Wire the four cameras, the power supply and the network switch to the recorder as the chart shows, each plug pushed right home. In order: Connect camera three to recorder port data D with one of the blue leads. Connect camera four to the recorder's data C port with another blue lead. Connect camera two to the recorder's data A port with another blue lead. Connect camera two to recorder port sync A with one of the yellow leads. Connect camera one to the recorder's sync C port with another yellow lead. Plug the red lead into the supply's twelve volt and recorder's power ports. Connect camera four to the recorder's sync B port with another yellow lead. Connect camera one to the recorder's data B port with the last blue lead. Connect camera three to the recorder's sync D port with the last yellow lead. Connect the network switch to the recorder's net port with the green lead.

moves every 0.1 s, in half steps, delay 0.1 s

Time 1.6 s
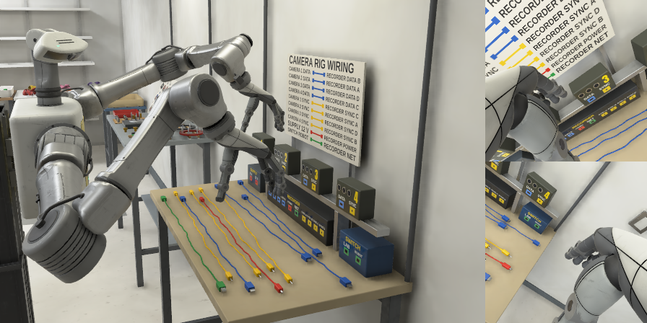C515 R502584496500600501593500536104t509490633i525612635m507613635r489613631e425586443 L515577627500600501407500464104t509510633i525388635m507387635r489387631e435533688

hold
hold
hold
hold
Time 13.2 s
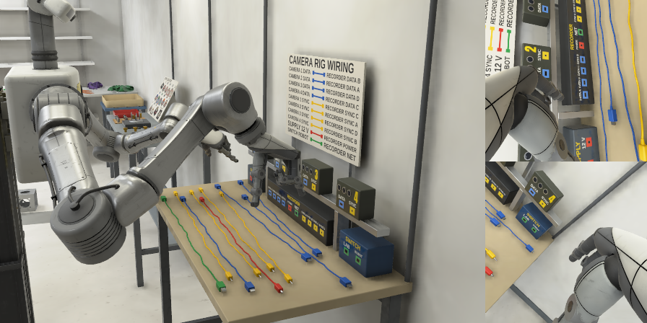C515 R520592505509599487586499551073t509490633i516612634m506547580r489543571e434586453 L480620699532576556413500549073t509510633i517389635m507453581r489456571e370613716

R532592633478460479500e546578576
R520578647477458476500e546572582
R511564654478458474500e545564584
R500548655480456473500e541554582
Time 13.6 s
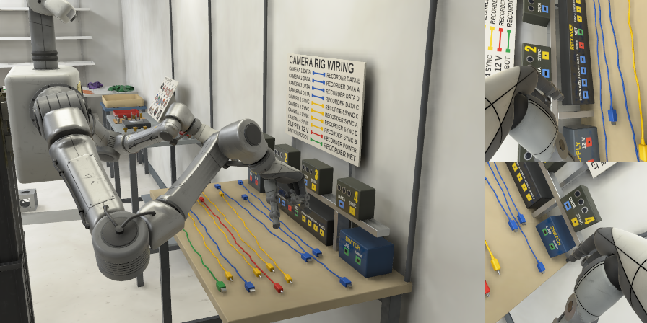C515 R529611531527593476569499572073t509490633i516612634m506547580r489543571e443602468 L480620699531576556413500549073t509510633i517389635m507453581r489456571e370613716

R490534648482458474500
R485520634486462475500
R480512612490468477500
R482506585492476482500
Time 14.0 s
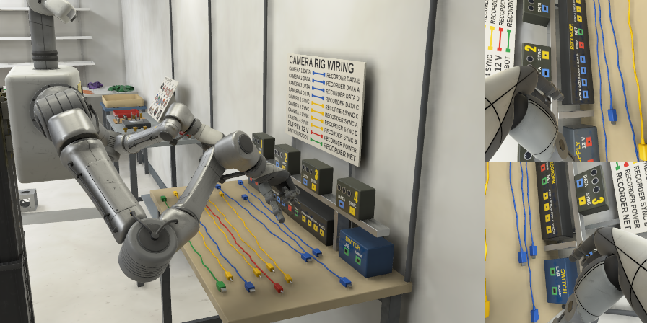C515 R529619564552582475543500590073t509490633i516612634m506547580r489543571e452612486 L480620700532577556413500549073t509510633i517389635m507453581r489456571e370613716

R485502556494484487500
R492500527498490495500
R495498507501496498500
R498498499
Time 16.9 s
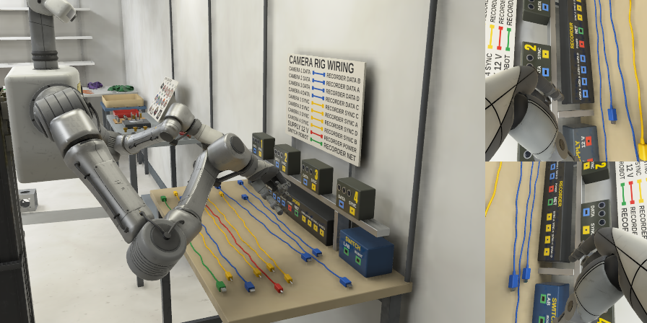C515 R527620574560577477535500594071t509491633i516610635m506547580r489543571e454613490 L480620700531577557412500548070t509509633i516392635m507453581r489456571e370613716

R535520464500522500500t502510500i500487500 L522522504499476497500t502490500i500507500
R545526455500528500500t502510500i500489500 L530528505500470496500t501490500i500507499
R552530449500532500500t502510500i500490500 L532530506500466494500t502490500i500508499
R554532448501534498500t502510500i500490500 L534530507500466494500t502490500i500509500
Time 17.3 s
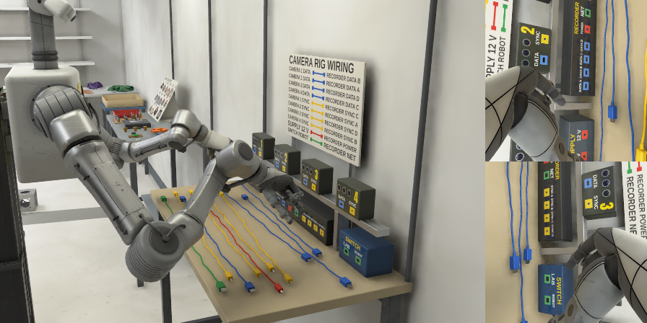C515 R536625565555577468551500586050t511504634i516594635m506547580r489543571e453615491 L485625701522577560405503531052t511496634i516402636m507453581r489456571e375618710

R554532448499534497500t502510500i500490500 L534532507500464494500t502490500i500510500
R554532448498534499500t502511500i500490500 L534532507500464494500t502489500i500510500
R555532446498536499500t502510500i500489500 L534534507502464494500t502490500i500511500
R557530447499536497500t501508500i500489500 L535532509501464496500t501491500i500511500
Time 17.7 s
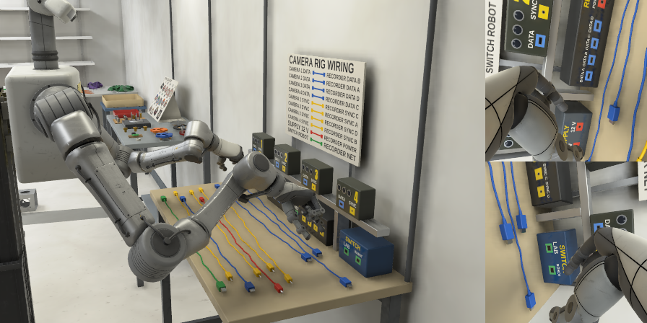C515 R549633552543577453573501569028t513519634i516579636m507547580r489543571e453618497 L493633703507576564400507502031t513481634i516416635m507453581r489456571e387625696

R555532453499534497500t501507500i500495500 L533534509500466496500t501493500i500511500
R553538463499532497500t501508500i500495500 L531540508500466500500t501493500i500505500
R548544476501532498500t500502500i501494499 L529546507499468504500t501493500i500506500
R541546488501528498500t501517495i503477493m500500498r500500498 L525546508500472506500t500497499i501507498m500500499
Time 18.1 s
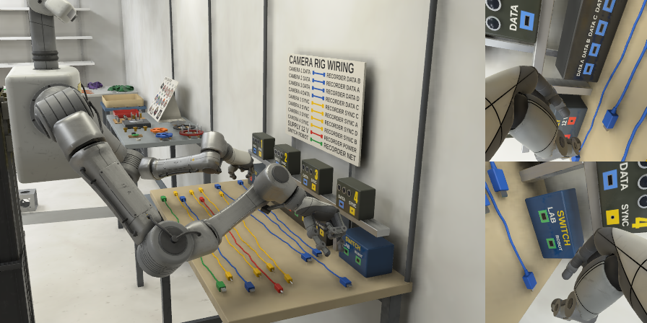C515 R560642544531577444587500549016t515527634i517571635m507547580r489543571e457619505 L500642705490577563403506478017t515473634i516425636m507453581r489456571e398625687

R534542500499522497500t500501500i499500500m500501500r501500500 L519544507499476508500t501481495i503525493m500500497r500500498
R521532506498516499500t500501501m500500501r500500501 L511532504497484507500t500500501i500501500m499500500r500500501
R510520506498510499500t500509498i501495498m500500499r500500499 L506520502498490506500t500494499i500503500m500500501r500500499
R502506505t500499501i500504501m500499500r500500501 L500508500t498508502i498488503r500500501
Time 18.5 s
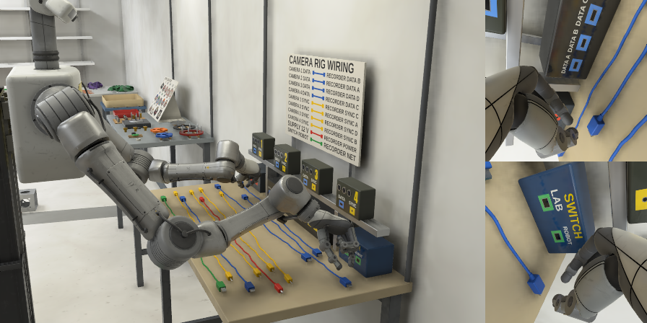C515 R565649543524577441592501538011t515531634i516569635m507547580r489543571e459620512 L502649706479577560406501466003t516465633i518438633m506453579r489457571e404624682

R499498502 L497502501t499504501
R497498501501500498500m500500501r500500501 L497498501500500500500
hold
hold
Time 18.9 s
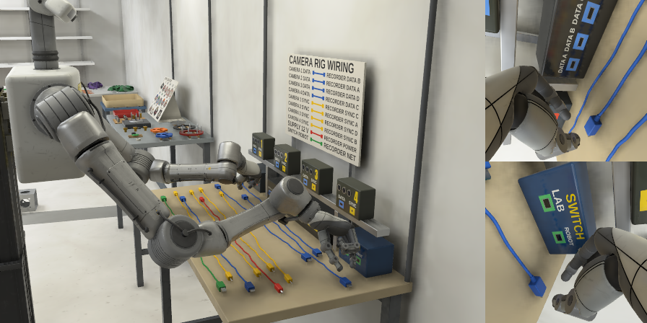C515 R566650544524577440593500537012t515530634i517570636m507547580r489543572e460620514 L502650706477577560406500465012t515470634i516430635m507453580r489456571e405623681

hold
hold
R497496501
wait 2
R497506501 L497508501
R495516502 L496518499
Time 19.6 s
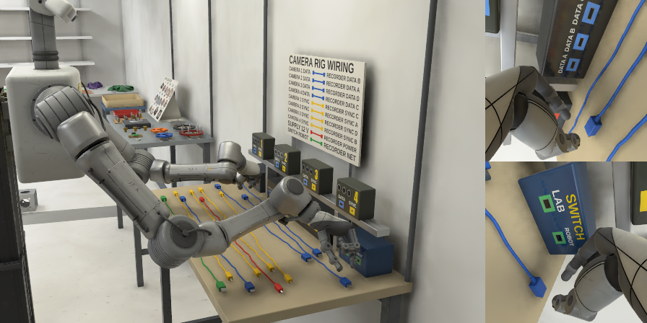C515 R566650544524577440593500537012t515530634i517571636m507547580r489543572e460620514 L503650706477577560406500465012t515470634i516430635m507453580r489456571e405623681

R495528502500502500500 L494526498500498500500
R495532502 L496530499
R496528500 L496530499
R497522501 L496526499
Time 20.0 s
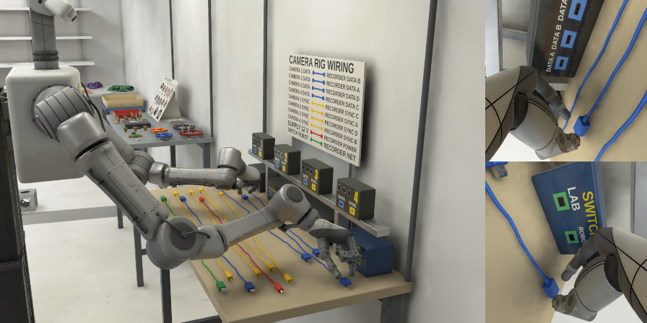C515 R565656544523577440593500536012t515530634i517571636m507547580r489543572e459621515 L502656705476576560407500464012t515470634i516430635m507453580r489456571e405624679

R498516499 L496516500
R497508501 L497508501
R497502501
hold
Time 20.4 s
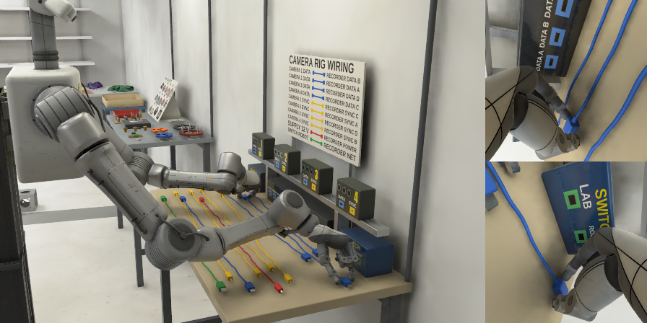C515 R565660544523577440593500536012t515530634i517571636m507547580r489543572e458622516 L502660705476576560407500464012t515470634i516430635m507453580r489456571e404625679

L497498501
Rt501503500i500498500 Lt501497500
Rt501506500i500495500 Lt501494500i500503501
Ri500495500
Rt501505500i500494500 Lt501495500i500504500
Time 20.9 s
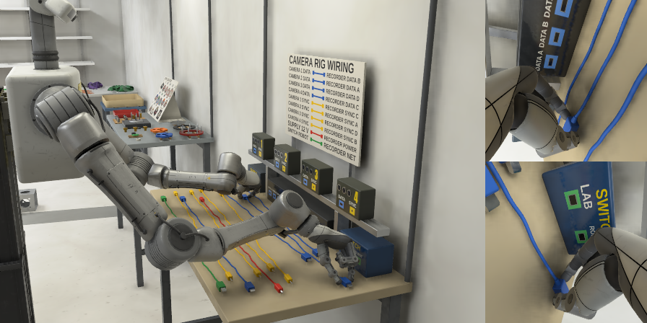C515 R565660544523577440593500536006t516535634i517567636m507547580r489543572e458622516 L502660705477577560407500464007t516465634i516431636m507453580r489456571e404625679

Rt500501500i500498500 Lt501495500i501507500
Rt501514496i502485495m500500498r500500498 Lt500494498i501508498
Rt503528489i505473488m500500496r500500497 Lt502481493i504521492m500500497r500500497
Rt504537482i507465481r500500497 Lt504468485i507533484
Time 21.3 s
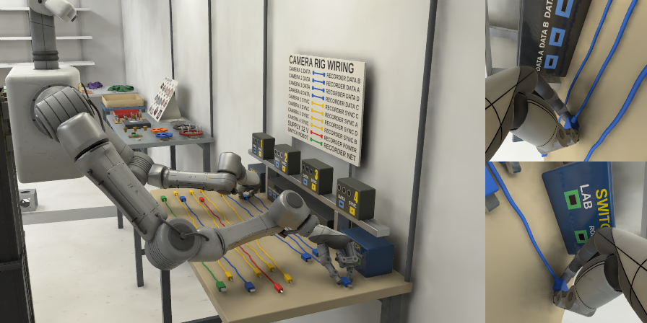C515 R565660544523577440593500536003t516536634i517564635m507547578r489543570e458622516 L502660705477576560407500464004t516464634i517435636m507453580r489456571e404625679

Rt504536482i507466482m500500497r500500497 Lt505463482i507535482m500500496r500500497
Rt504537482i507465481m500500497r500500497 Lt505463482i507535482m500500497r500500497
Rt504536483m500500497r500500497 Lt504464483m500500497r500500497
Rt504536483m500500497r500500497 Lt504464483m500500497r500500497
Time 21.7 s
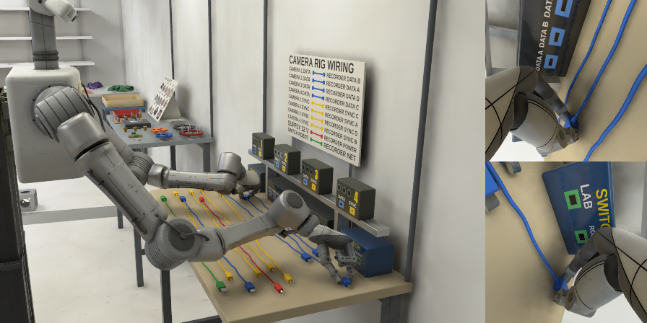C515 R565660544523577440593500536002t516537634i517564635m507547575r489543566e458622516 L502660705476576560407500464002t516462634i517435635m507453576r489456567e404625679

Rt504536483m500500497r500501497 Lt504464482m500500497r500499497
R496496500t504536482m500500497r500501497 L498496499t504464482m500500497r500499497
R493486502500498500500t504536482m500500497r500501497 L497488497500502500500t504464482m500500497r500499497
R490474503500492500500t504536482m500500497r500501498 L496476494501506498500t504464483m500500497
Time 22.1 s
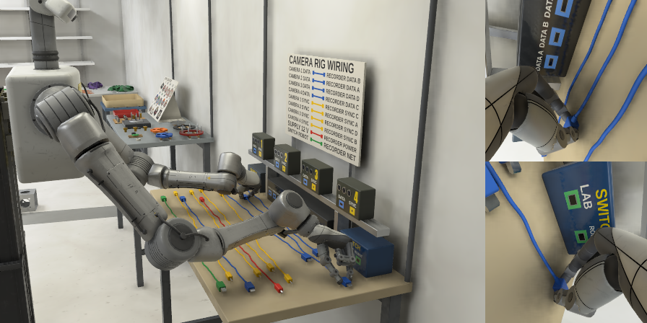C515 R565659544523577440593500537002t516537634i517564635m507547571r489544563e458622516 L502659705477576560407500464002t516462634i517435635m507452572r489455563e404625679

R484454502500486500500t504536483m500501497 L495456492501514498500t504465483m500500497r500499498
R477436504500480500500t504536483r500502499 L492438486500520500500t504464482m500499497e489492528
R471420508500476500500t504536483 L490422481500526500500t504464482r500499499
R468414516500472500500t504536483e505478453 L491418479500530500500t504464482r500499499
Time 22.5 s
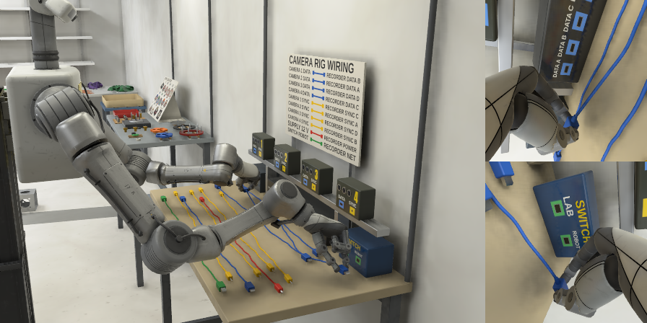C515 R562649545530577443588500547003t516537634i517564635m507548568r489546561e456622510 L502649703484576563403500475002t516462634i517435635m507452568r489454561e402625682

R463422529499470502500t504536483 L492428476499532502500t504464482
R462434543499468502500t504536483 L495442468499532502500t504465483
R459452561500466500500t504536483 L499462463498534499500t504465483
R455464577500464500500t504536483 L501476460498536499500t504465483
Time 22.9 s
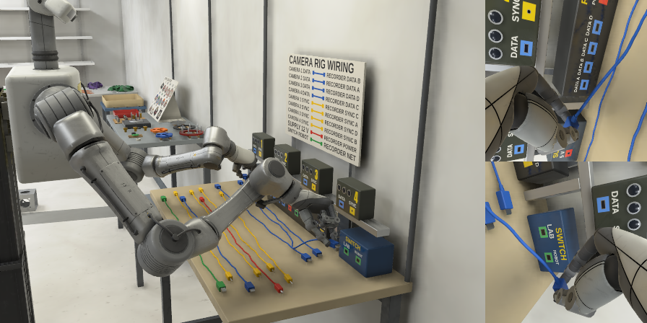C515 R555634552542576451576500565003t516537634i517564635m507548568r489547560e456618501 L502635697499576565400500498003t516462634i517435635m507451568r489454560e399624688

R453474589499464502500t504536483 L501486458500536500500t504464483
R453476593501464503500t504536483 L502490456500536500500t504464483
R453478593502462501500t504536483 L503494454500538500500t504465483
R451480593502462501500t504536483 L503494454498538499500t504465483
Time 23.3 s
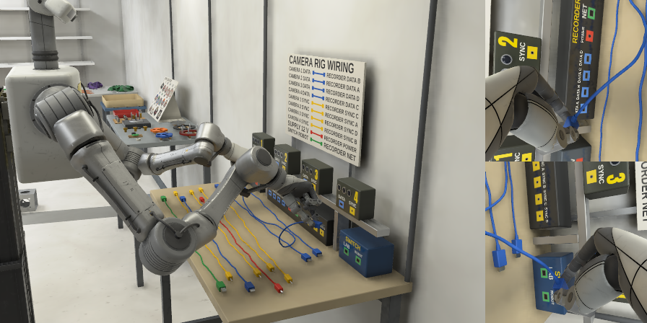C515 R547629571553577464556500583003t516537634i517564635m507548568r489547560e458617502 L503633687516576563403500524003t516462634i517435635m507451568r489454560e396624691

R452480591502462501500t504536483 L503494454497538501500t504464482i507536481
R453478593502462501500t504536483 L502492456497538501500t504464482
R454478592500464500500t504536483 L502492456498538499500t504465483
R453478593500464500500t504536483 L504492456498538499500t504465483
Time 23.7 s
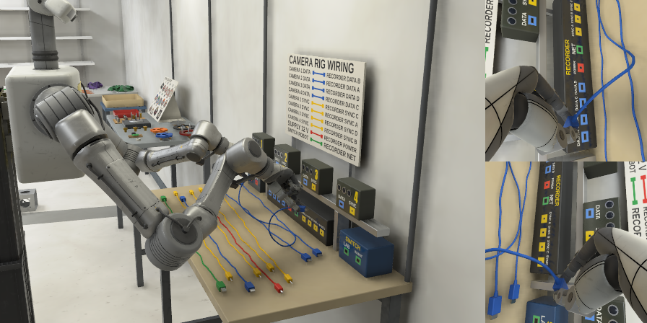C515 R536625593562576481529500596003t516537634i517564635m507548568r489547560e462615507 L505632676534576555415500553003t517462634i517435636m507451568r489454560e393621696

R454480592501462503500t504536483 L504492456498538499500t504464482
R454478592501462503500t504536483 L505492455498538499500t504464482
R458480587502464501500t504536483 L506496457498536499500t504465482
R464482582502466501500t504536483 L510502463498534499500t504465483
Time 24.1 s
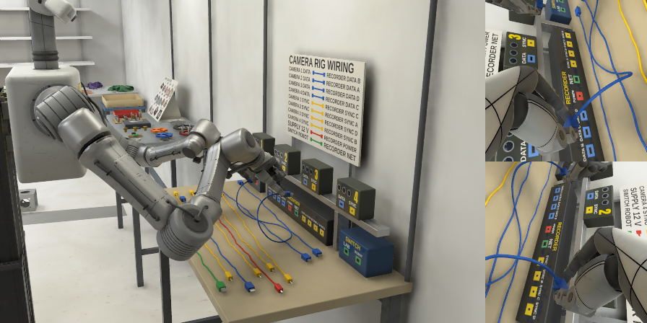C515 R527621612564576497504501600003t516537634i517564635m507548568r489547560e467612513 L507631666547576544432500573003t517462634i518435636m507451568r489454560e394618701

R482484568502468501500t505536483 L518512477498532499500t504465483
R501488554502470501500t505536483 L526524489497530501500t504464483
R522496538504474501500t505536483 L533540502497526501500t504464483
R537500525504478501500t505536483 L542550512498522499500t505464483
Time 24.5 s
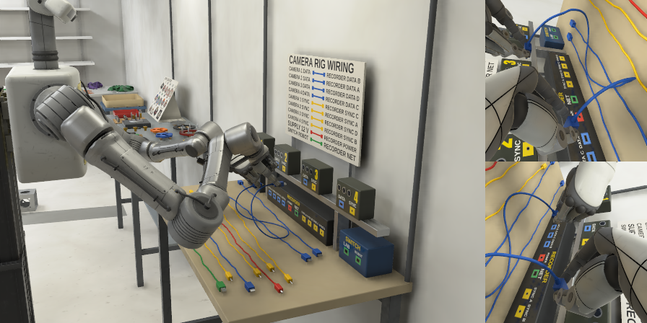C515 R527619625563577511483500599003t516537634i517564635m507548568r489547560e473607518 L512636663555577533449500586003t517462634i518435636m507451568r489454560e396613705

R545502517504482501500t505536483 L545558517496520499500t505464483
R546500514504482501500t505536483 L546558520496518499500t505464483
R542500512504484501500t505536483 L541552522498516499500t505464482
R537500510504486500500t505536483 L534544517499514497500t505464482
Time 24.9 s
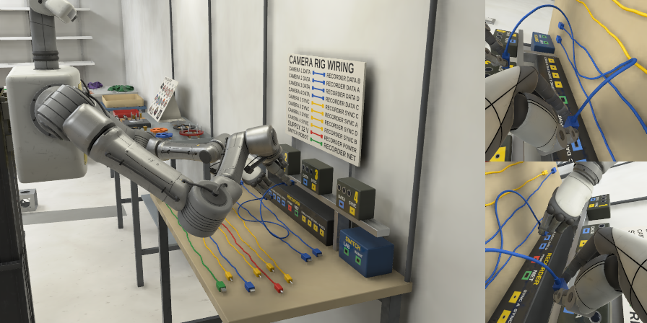C515 R536620629560577521470498595003t516537634i517564635m507548568r489547560e478600519 L522648666559577524461502592003t516462634i518435636m507451568r489454560e402608706

R526500506503490499500t505536483 L525530514499510497500t505464483
R516498502t505536483 L514518508498506499500t505464483
R506496500500498500500t505536483 L505506504t505464483
Rt505536483 Lt505464483
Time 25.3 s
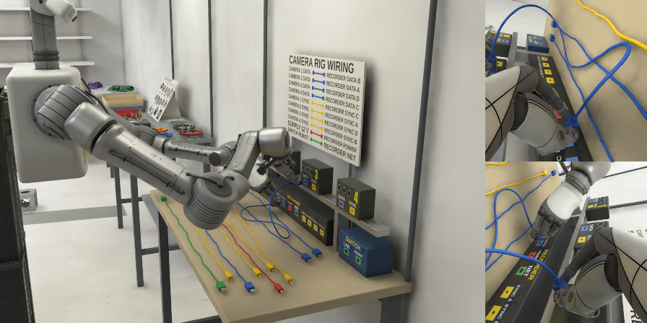C515 R541620630560577524466497594003t516537634i517564635m507548568r489547560e480597520 L526653668561577520466503594003t516462634i518435636m507451568r489454560e405605706

Rt505536483 Lt505464483
Rt505536483 L498498499t505464483
Rt505536483 Lt505464483
Rt505536483 Lt505464483
Rt505536483 L499498497t505464483
R496500499t505536483 Lt505464483
Rt505536483 Lt505464483
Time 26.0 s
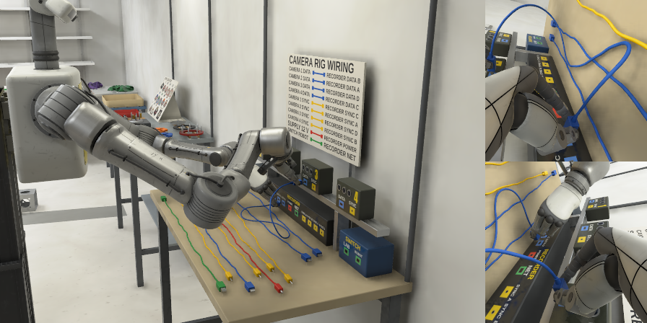C515 R541620630559577524466497594003t516537634i517564635m507548568r489547560e480597520 L527653668561577520466503594003t516462634i518435636m507451568r489454560e405605706

Rt505536483 Lt505464483
Rt505536483 Lt505464483
Rt505536483 Lt505464483
Rt505536483 Lt505464483
R500498500502500501500t505536483 L499498502498502499500t505464483
R502498501t505536483 L501498503496502499500t505464483
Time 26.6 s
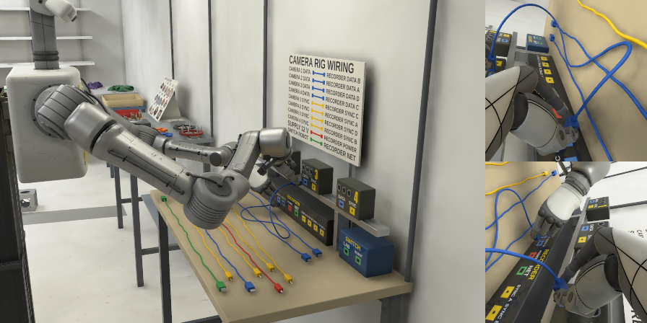C515 R541621630559577524466497594003t516537634i517564635m507548568r489547560e480597520 L527653668561577520466503594003t516462634i518435636m507451568r489454560e405605706

R506498502504498501500t505536483 L504496506494500498500t506464483
R507498503t505536483 L507496505t506464483
R509498504t505536483 L509496504t506464483
R507498503t505536483 L508498501t506464483
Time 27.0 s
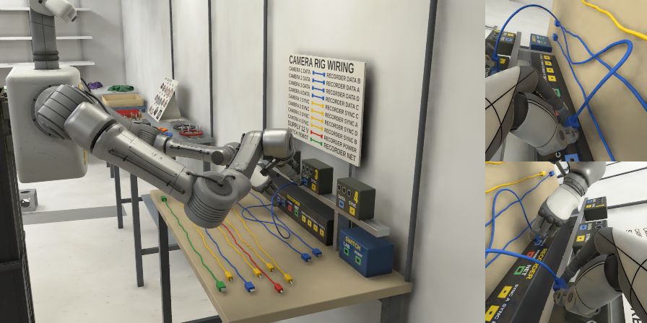C515 R542621631558577526465495593003t516537634i517564635m507548568r489547560e480597521 L528653669562577517466506594003t516462634i518435636m507451568r489454560e406604706

R507498503t505536483 L507498503t506464483
R507498503t505536483 Lt506464483
Rt505536483 Lt506464483
Rt505536483 Lt506464483
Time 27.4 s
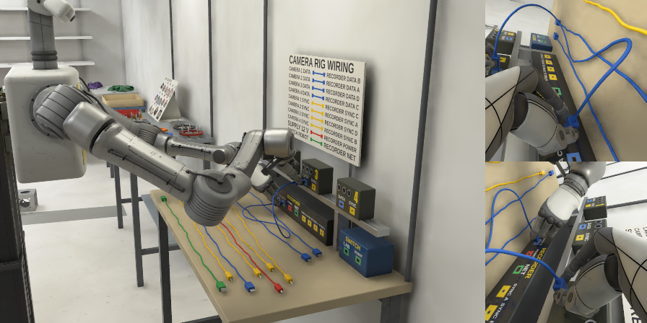C515 R543620631558577526465495594003t516537634i518564635m507548568r489547560e481596521 L529652669562577517466506594003t516462634i518435636m507451568r489454560e407603706

Rt505536483 Lt506464483
Rt505536483 Lt506464483
R506500502t505536483 L506500502t506464483
R509500504t505536483 L507500503t506464483i506535482
R511502504t505536483 L509502504t506464483
R516502504t505536483 L513504505t506464483
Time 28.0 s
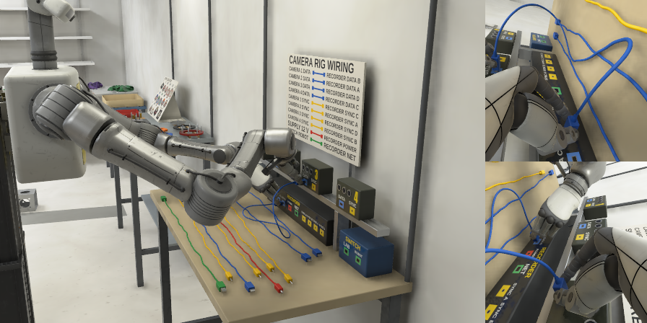C515 R543620631558577526465495593003t516537634i518564635m507548568r489547560e481596522 L529652670562577517466506594003t516462634i518435636m507451568r489454560e408603706

R518502505t505536483 L515504506t506464483
R518504505t505536483 L517502506t506465483
R515504506t505536483 Lt506465483
Rt504536483 L509502504
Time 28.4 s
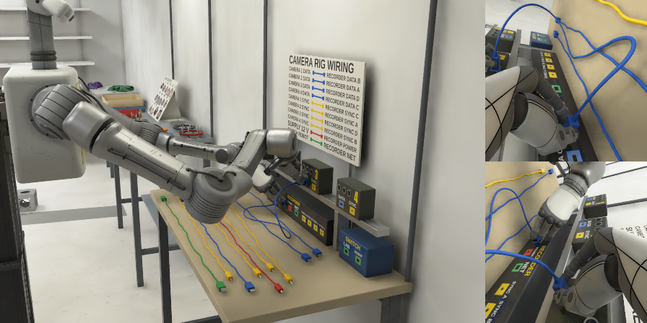C515 R545621632558577526465495593003t516537634i518564635m507548568r489547560e481595523 L531653670562577517466506594002t517462634i518435635m507451568r489454560e409602705

Rt504536483 Lt504465483i506536481
Rt504536483 Lt504465483
Rt504536483 Lt504465483
R510502502t504536483 L507502503t504465483i506536481
R508502501t504536483 L506502502t504465483
R504500501t504536483 L502502501t504465483
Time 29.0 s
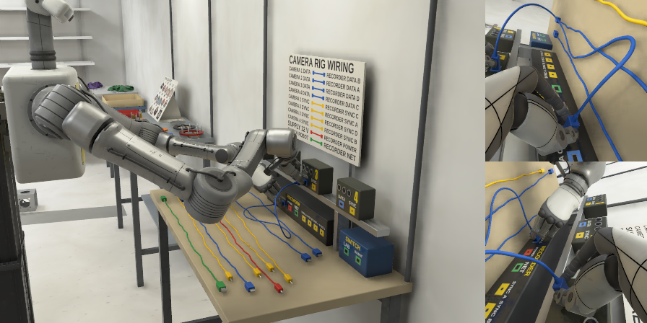C515 R545621632558577526465495593003t516537634i518564635m507548568r489547560e481595523 L531653670562577517466506594002t517462634i518435636m507451568r489454560e409602705

R498500499t504536483 L498500499t504465483
R496500499t504536483 L494500498t504465483
R494498498t504536483 L493498497t505465483
R494498498t504536483 Lt505465483
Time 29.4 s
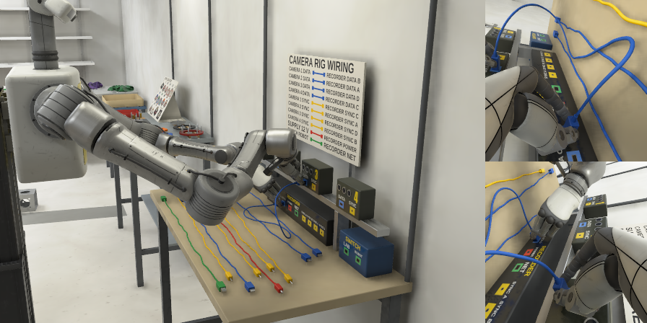C515 R544621631559577526465495594003t516537634i518564635m507548568r489547560e481596522 L530653670562576517466506594003t517462634i517435636m507451568r489454560e408603705

R494498498t504536483 L493498497498500499500t505465483
Rt504536482 Lt505464483
Rt505536483 Lt504464483
Rt505536483 Lt504464483
R498498499t504536483 L497498497t504464483
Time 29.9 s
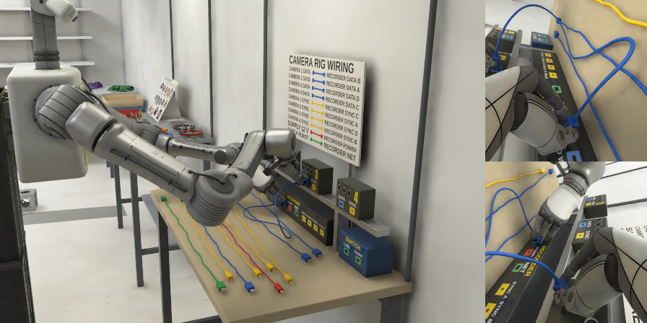C515 R544621631559577526465495594003t516537634i517564635m507548568r489547560e481596521 L530653670562576517466507594003t516462634i517435636m507451568r489454560e407603706

R502498501t504536483 L503500499t504464483
R504498501t502519493i503481493 L504500501t502481493i503519493
R504500501t500501500i500500501 Lt500499500i500500501
R504500501t500499500i500501500 Lt500501500i500499500
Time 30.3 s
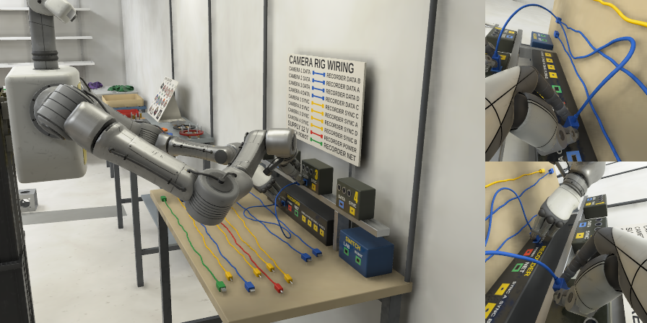C515 R544621631559577526465495593004t516537634i518565636m507548568r489547560e481596522 L530653670562576517466507594003t516462634i517434636m507451568r489454560e408603705

hold
Rt500499500i500500499 L503500499t500501500i500500499
hold
Rt499496499i499504499m500500501 Lt499504499i499496499m500500501r500500501
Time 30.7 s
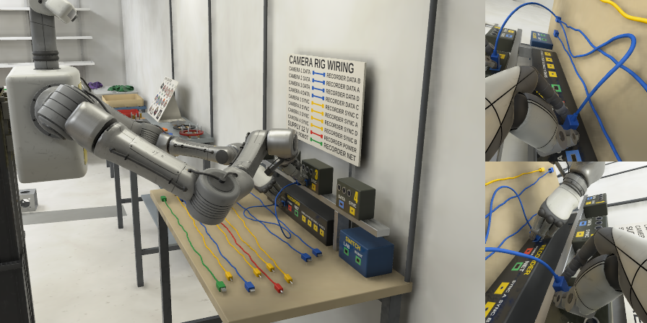C515 R545621632558577526465495593007t516534634i518567636m507548568r489547560e481596522 L531653670562577517466507594007t516465634i517432636m507451568r489454560e408603705

Rt499494500i499506500m500500502r500498505 Lt499506499i499494499m500500502r500502505
Rt499495500m500499508r500497507 Lt499506500i499496500m500501508r500503507
Rt500498500i500501500m500499505r500497507 Lt500502501i500499501m500501505r500503507
R494496498500502500500i500499500m500499508r500499506 L494492498m500502505r500501506
